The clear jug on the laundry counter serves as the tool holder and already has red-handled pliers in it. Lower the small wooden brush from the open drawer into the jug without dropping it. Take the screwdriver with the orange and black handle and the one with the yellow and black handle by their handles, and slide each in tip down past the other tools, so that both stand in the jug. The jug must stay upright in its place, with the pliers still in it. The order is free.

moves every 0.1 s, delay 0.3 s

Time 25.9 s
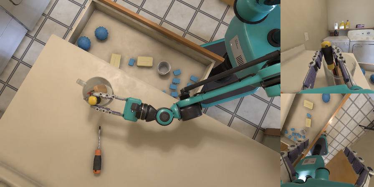C583 R514708376500600500506500600116e622636380 L460720266403497523523485596032e599662276

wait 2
L501497500500500500515
L503497500
L511497498
L520498496
L528500492502502496500
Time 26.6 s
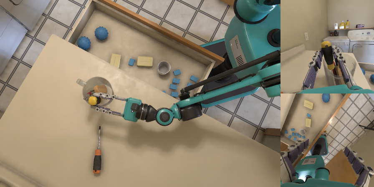C583 R514708376500600500506500600116e622636380 L460720265403497523523485596032e600662276

L532502489505504490506
L528505483507505484500
L522509478509505479500
L514512474509503475500
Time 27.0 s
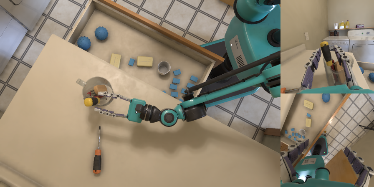C583 R514708376500600500506500600116e622636380 L466720264403499524524483596050e604658275

L508514472509500474500
L503514472509497473500
L499514472508495474500
L497514473507492474500
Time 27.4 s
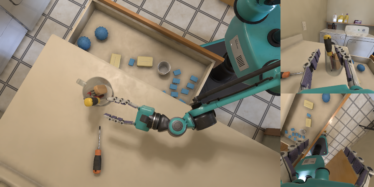C583 R514708376500600500506500600116e622636380 L473724257406519529522468592053e610654272

L495514474506489475500
L495513474505486476500
L494512475504483477500
L493512475503481479500
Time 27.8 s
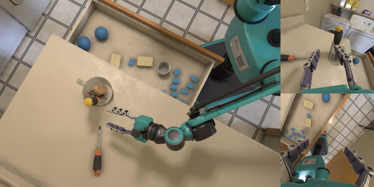C583 R514708376500600500506500600116e622636380 L472729247414544527505455589053e610655271

L492512476502479481500
L492512476501478483500
L492511476500476484500
L491511477498475486500
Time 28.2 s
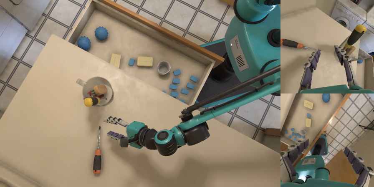C583 R514708376500600500506500600116e622636380 L470734239425564515477453585053e607657271

L491511478497474488500
L491511479496473491500
L491510479495472493500
L491510479494472495500
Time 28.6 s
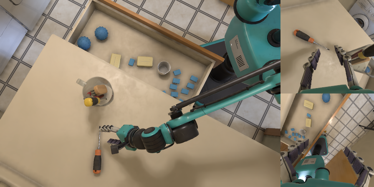C583 R514708376500600500506500600116e622636380 L466739231436577496447460575053e601662272

L491510480493472497500
L491511480492472499500
L491511481491472501500
L492512482490473503500
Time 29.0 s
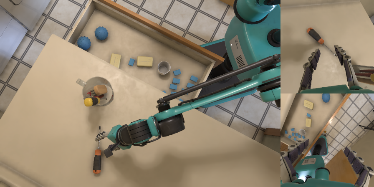C583 R514708376500600500506500600116e622636380 L463743223448581474423469556053e594669274

L492511484490475505500
L494509487491479506500
L496507491493485505500
L498504495495491503500
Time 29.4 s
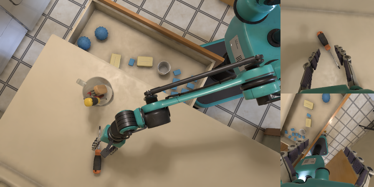C583 R514708376500600500506500600116e622636380 L460747217460577451409473532053e586678276

hold
hold
hold
hold
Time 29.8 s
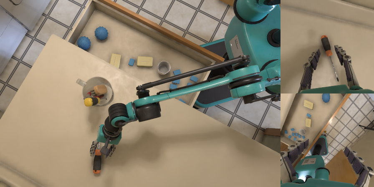C583 R514708376500600500506500600116e622636380 L458749214465571439406470518053e583684277

hold
L499505495
L496511490
L494516486
L493516485
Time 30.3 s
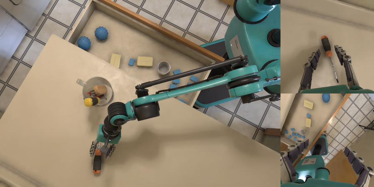C583 R514708376500600500506500600116e622636380 L458750214465571438406470518053e582685277

L494514487
L495511489
L496508491
L497506493
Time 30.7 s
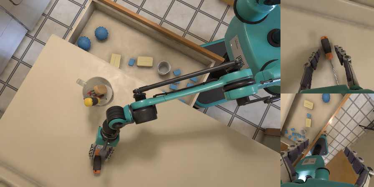C583 R514708376500600500506500600116e622636380 L456755209466571438406470518053e580692275

L499504495
L500501498
hold
hold
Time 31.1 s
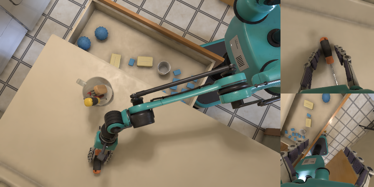C583 R514708376500600500506500600116e622636380 L454759206466571438406470518053e578697273

L501498500500500500460
L501498500500500500460
L501498500500500500460
L501498500500500501465
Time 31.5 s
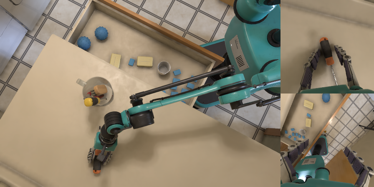C583 R514708376500600500506500600116e622636380 L454759206466571438406470518052e578697273

hold
hold
hold
hold
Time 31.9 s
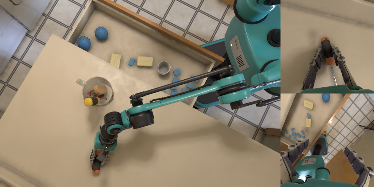C583 R514708376500600500506500600116e622636380 L454759206465571438406470518032e578697273

L511495504
L523491508
L537490514
L548491517
L554494519
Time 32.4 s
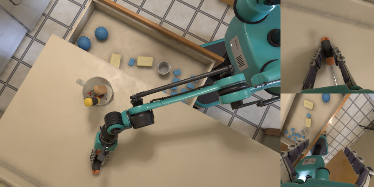C583 R514708376500600500506500600116e622636380 L455759206465570438407469518032e580692274

L557496520
L557498520
L556499520
L552501518
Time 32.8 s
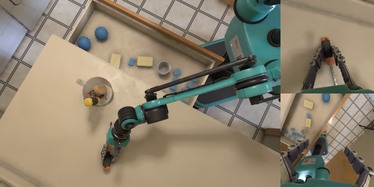C583 R514708376500600500506500600116e622636380 L470756212464570438407469519032e590672277

L545503516
L535505512
L525505508
L515504504
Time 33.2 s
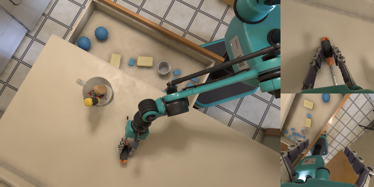C583 R514708376500600500506500600116e622636380 L488757218464570438407469519032e600661280

L507501502500499499518
hold
hold
hold
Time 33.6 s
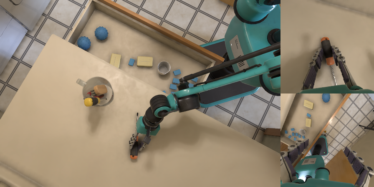C583 R514708376500600500506500600116e622636380 L496759221465570438407469518032e602658281

hold
hold
L501499500501500500510
L502497500504500498500
